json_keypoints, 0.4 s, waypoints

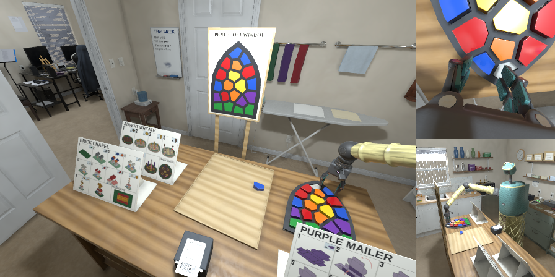R 749 -644 926, 0 0 -100, 72 70 1, 62. Base. Head 0 33. Camera 139 -2 1627, 83 0 -55, 0 -100 0
{"arm": {"points": [748.7, -644.1, 1045.8, 719.8, -672.3, 925.6, 778.5, -615.2, 926.0]}, "base": [0.0, 0.0, 0.000], "head": [-0.003, 0.584]}

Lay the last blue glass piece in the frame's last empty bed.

{"arm": {"points": [757.5, -581.9, 1064.5, 711.3, -593.4, 944.5, 803.2, -569.8, 944.4]}, "base": [0.0, 0.2, 0.000], "head": [-0.001, 0.584]}
